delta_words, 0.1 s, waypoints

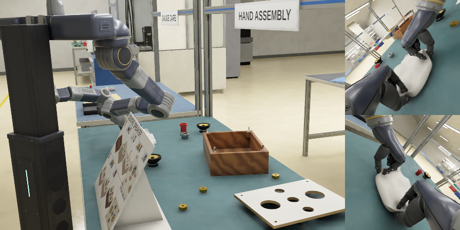R -212 573 1847, 10 99 13, 62 -17 77, 5, tips 15 19 124, 20 34 119, 7 44 64, -10 41 57, -21 40 52. L -241 571 1960, 16 99 -6, -93 16 32, 4, tips 15 -23 124, 19 -40 121, 6 -44 64, -10 -41 57, -22 -41 52. Base. Camera 1412, -1 24 97, 100 4 0

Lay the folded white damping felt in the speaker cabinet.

R right 2 tipaway 0 close 4t501517496i501495497m500500499r500501499l500501499 L tipaway 0 close 4t502481495i503512493m500500500r499499499l501501501
